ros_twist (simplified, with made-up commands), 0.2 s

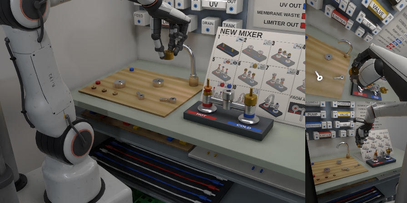R 543 112 216, 3 1 -100, 100 2 3, 29, tips 22 39 176, 35 90 178, 9 90 178, -15 61 79, -31 59 72. Base. Camera -274 -738 587, 59 68 -43, 74 -67 -4

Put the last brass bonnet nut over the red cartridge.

twist: {linear: {x: 0.028, y: -0.182, z: 0.002}, angular: {x: 0.02, y: 0.02, z: 0.60}}
gripper: {position: 0.015}
thumb: {thumb_x: 0.000, thumb_y: 0.000, thumb_z: 0.000}
index: {index_x: 0.000, index_y: 0.000, index_z: 0.000}
middle: {middle_x: 0.000, middle_y: 0.000, middle_z: 0.000}
ring: {ring_x: 0.000, ring_y: 0.000, ring_z: 0.000}
little: {little_x: 0.000, little_y: 0.000, little_z: 0.000}
cmd_vel: {linear: {x: 0.000, y: 0.000}, angular: {z: 0.00}}
